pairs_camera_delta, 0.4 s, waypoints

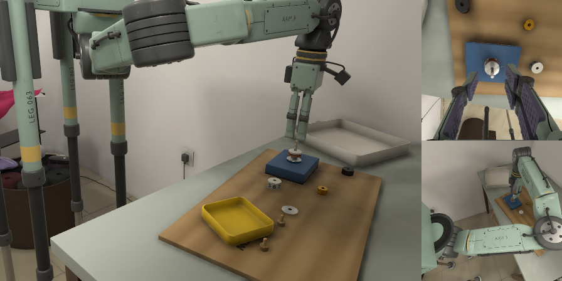R 201 -28 788, -7 94 34, -46 27 -85, 44. Base. Camera 348, 7 -94 -35

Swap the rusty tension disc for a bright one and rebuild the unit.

position x=-3 y=+36 z=+13 rotation rx=+0.2 ry=+0.9 rz=+0.2 grip=-3 | base forward=+0 left=+0 turn_left=+0.0
